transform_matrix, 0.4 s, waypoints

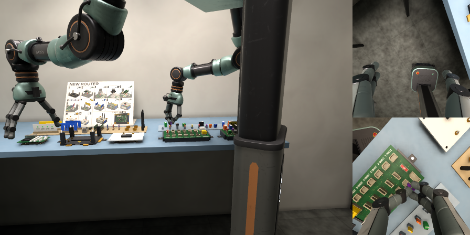R 358 -319 81, 15 8 -99, 97 -18 13, 0, tips 0 -7 145, 12 7 147, -12 2 145. L 544 238 156, 0 0 -100, 0 -100 0, 126, tips 0 75 145, 12 -74 147, -12 -74 147. Base. Camera -186 606 334, 48 -85 -21, -87 -49 -1
right matrix: 0.171 0.974 0.146 0.358 0.980 -0.183 0.076 -0.319 0.100 0.130 -0.986 0.081; gripper: 0.000; thumb: 0.000 -0.007 0.145; index: 0.012 0.007 0.147; middle: -0.012 0.002 0.145
left matrix: 1.000 0.000 -0.002 0.544 0.000 -1.000 0.001 0.238 -0.002 -0.001 -1.000 0.156; gripper: 0.126; thumb: 0.000 0.075 0.145; index: 0.012 -0.074 0.147; middle: -0.012 -0.074 0.147
base: 0.000 0.000 0.000

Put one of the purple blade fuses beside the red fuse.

right matrix: 0.182 0.971 0.154 0.330 0.977 -0.197 0.085 -0.296 0.113 0.135 -0.984 0.064; thumb: 0.000 0.002 0.141; index: 0.012 -0.003 0.143; middle: -0.012 -0.001 0.143
left matrix: 1.000 0.000 -0.003 0.545 0.000 -1.000 0.001 0.238 -0.003 -0.001 -1.000 0.155
